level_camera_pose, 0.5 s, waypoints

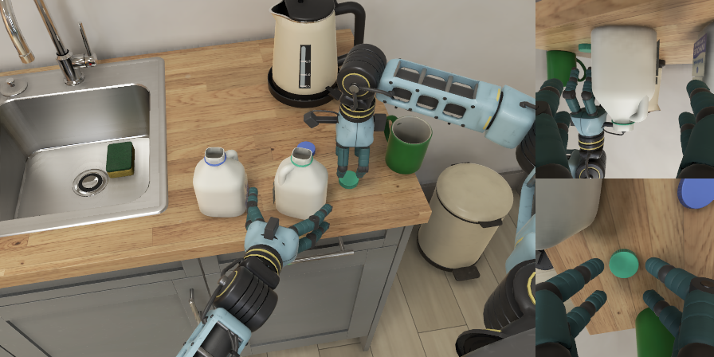R 132 719 611, 1 100 0, 6 0 100, 38, tips 18 -27 131, 19 27 131, -19 27 131, -19 -27 131. L 7 687 475, 28 34 90, -95 0 30, 112, tips 19 66 131, 19 -66 131, -19 -66 131, -19 66 131. Camera 782, -3 78 62, 100 4 0
R533680403501600500506500600038t500500500i500500500m500500500r500500500 L502672369528534590405500530112t500500500i500500500m500500500r500500500

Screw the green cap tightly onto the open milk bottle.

L508682387528534590405500530111t500500501
